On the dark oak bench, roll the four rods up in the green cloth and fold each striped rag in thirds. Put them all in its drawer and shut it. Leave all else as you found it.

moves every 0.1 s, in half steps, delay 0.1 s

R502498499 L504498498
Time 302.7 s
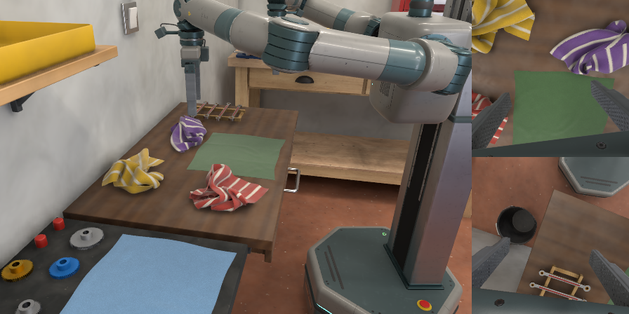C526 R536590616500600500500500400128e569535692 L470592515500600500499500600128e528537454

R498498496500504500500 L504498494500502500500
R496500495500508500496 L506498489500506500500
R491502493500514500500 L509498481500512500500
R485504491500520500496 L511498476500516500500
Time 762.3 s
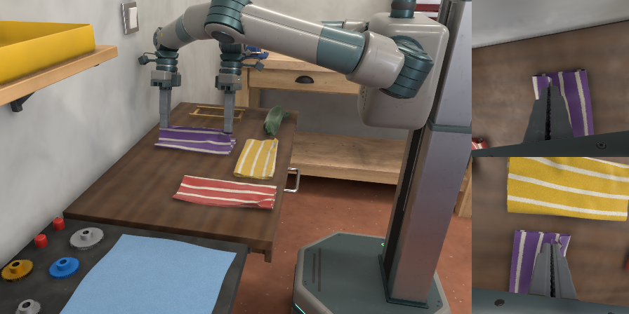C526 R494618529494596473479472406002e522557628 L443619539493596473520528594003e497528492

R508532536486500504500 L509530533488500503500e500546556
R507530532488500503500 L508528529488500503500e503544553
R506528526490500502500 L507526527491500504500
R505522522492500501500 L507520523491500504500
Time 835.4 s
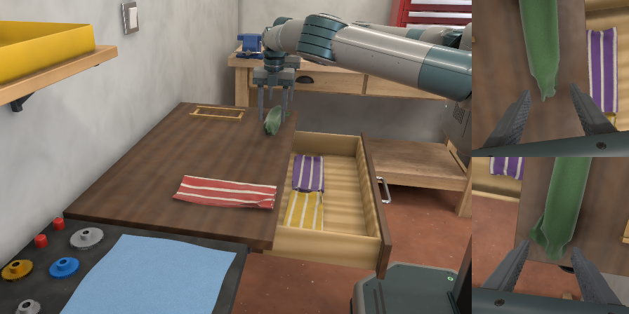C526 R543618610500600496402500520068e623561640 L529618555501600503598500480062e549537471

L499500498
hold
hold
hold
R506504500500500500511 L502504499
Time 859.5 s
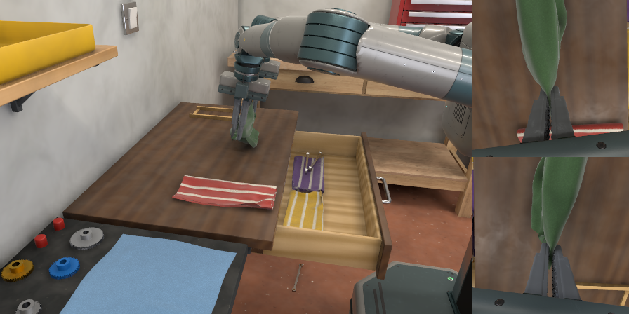C526 R511612555487599503403487521007e584554608 L499611499487599503597514478004e541531421

R460540508 L460540508499500498500
R459540511499500498500 L458540509
R456536510 L456536510
R458534509499500498500 L458534509500500500500
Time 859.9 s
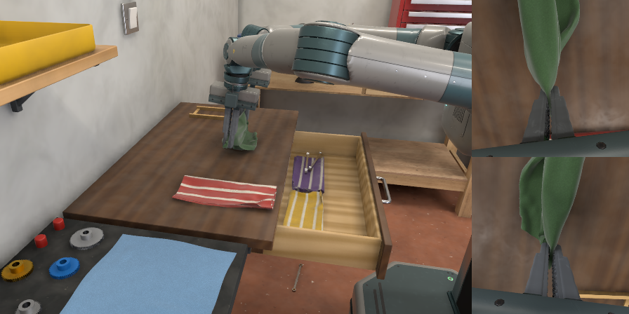C526 R504619556489599502403488521007e581557603 L492619501489599502597512478004e540537426

R460530508 L460530508e496532541
R464526508 L464526507499500498500e498530542
R470520506 L472520505e498524538
R480512504 L480514504
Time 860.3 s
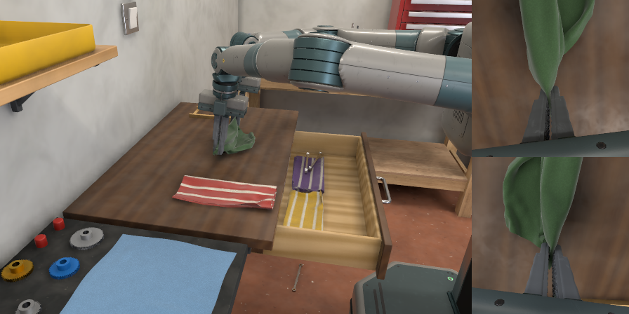C526 R497624558490599502403490521007e578560599 L485624502490599502597511478004e539542431

R488508503502500499508 L488510503500500500511
hold
hold
hold
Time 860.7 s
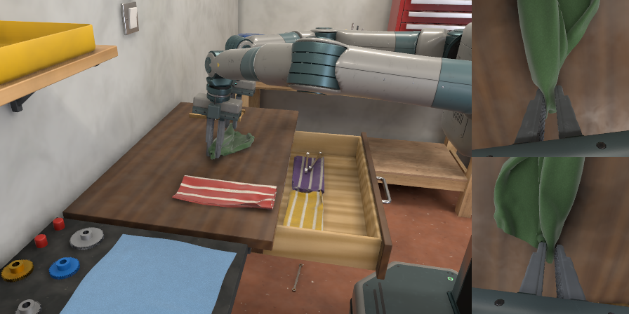C526 R495626558490600502403490521015e577560597 L483626503490600502597510478015e539543433

R502496499501500502515 L502496499501500502515
hold
hold
hold
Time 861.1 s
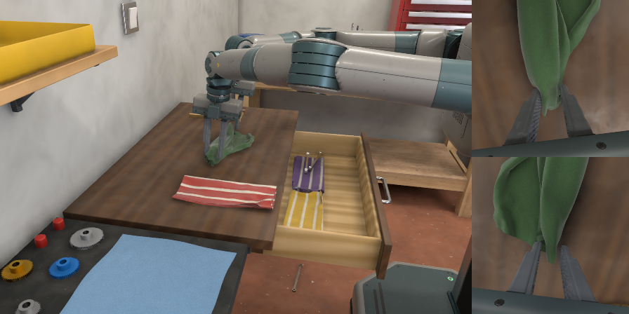C526 R495626558490599503403489521030e577560597 L483626503490599502597511478030e539543433

R502498499500500500515 L502498499500500500515
hold
hold
hold
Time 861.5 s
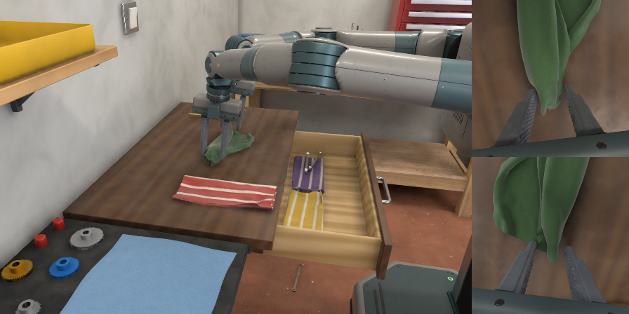C526 R495626558490599503403489521045e577560597 L483626503490599502597511478045e539543433

R505492502498500501500 L504492494
R512482508496500502500 L508482488503500501500
R520464517491500504500 L513464479504500500500
R533444527487500505500 L519444468507500501500
R542428539483498507500 L524430459509500501500
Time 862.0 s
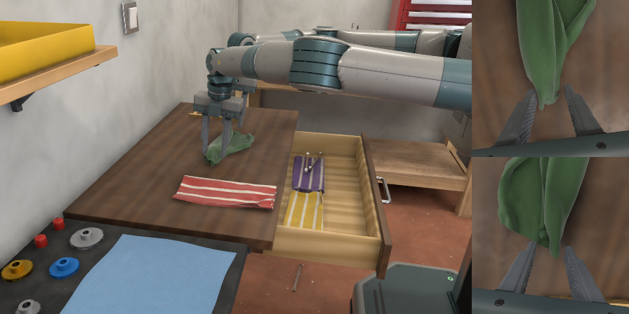C526 R497621561488599499403489522045e580559603 L484621500489599504597511478045e540540428

R546420543482498508500 L526422454512500502500e509458424
R546424542483498507500 L527424456511500500500
R539434536485500506500 L523432462509500501500
R528452525488500503500 L518452471506500500500
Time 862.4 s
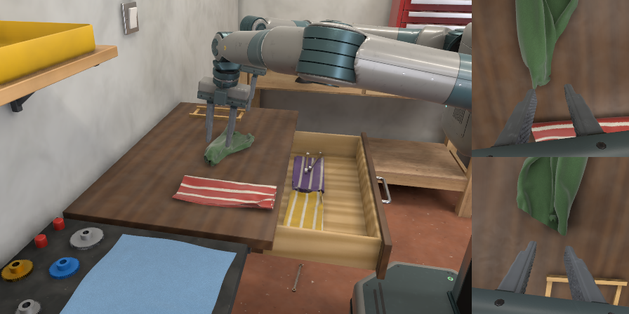C526 R505609567483598489403486522045e590555615 L488609493488599510597514479045e542533415

R517472515 L510472483
hold
hold
hold
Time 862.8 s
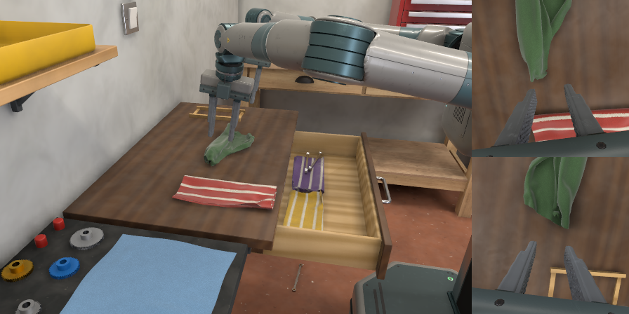C526 R506606569483598486403487522045e592555618 L489606491488599511597514479045e542531411

R502496499
hold
R502496499
hold
hold
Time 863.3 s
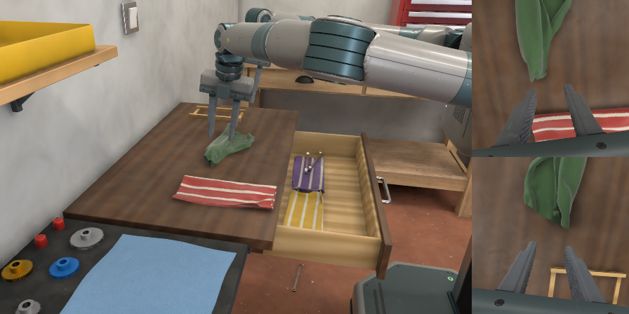C526 R506606569483598486403487522045e592555618 L489606491488599511597514479045e542531411

R505502491502500499500
R507508482504500498496
R510516472506500498500
R510522463507500497500
R514526455507500495500
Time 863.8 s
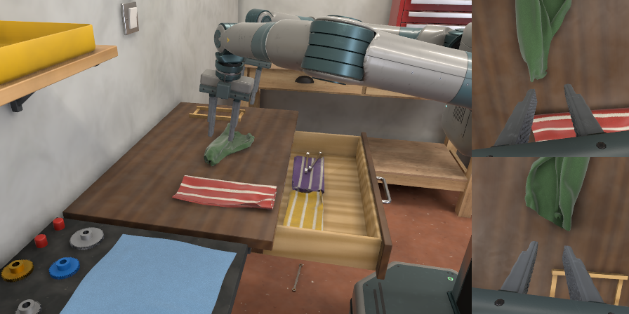C526 R507607567484598488403487522041e591555616 L489606491488599511597514479045e542531411

R516530450508500494496
R517532447510500494500
R518534445510500494500
R517534443510500494500
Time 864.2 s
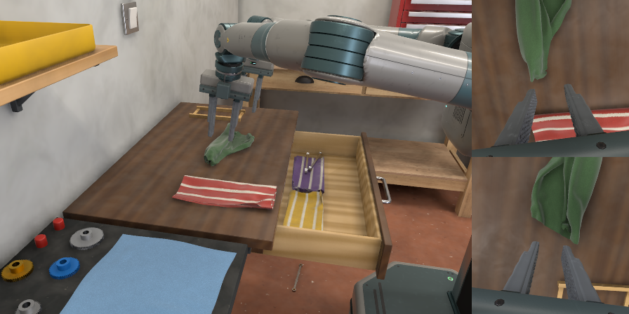C526 R509613559487599493403489522037e587557611 L489606491488599511597514479045e542531411

R518534445510500494493
R516532450508500494500
R516528454508500494500
R514524461507500495500
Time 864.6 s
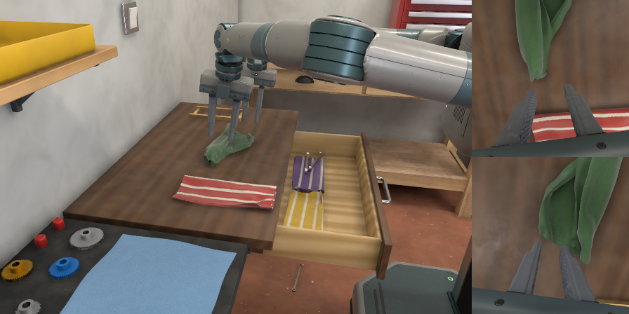C526 R512619550491600499403492521030e582558605 L489606491488599511597514479045e542531411

R511516469505500496500
R507510482
R504504490
hold
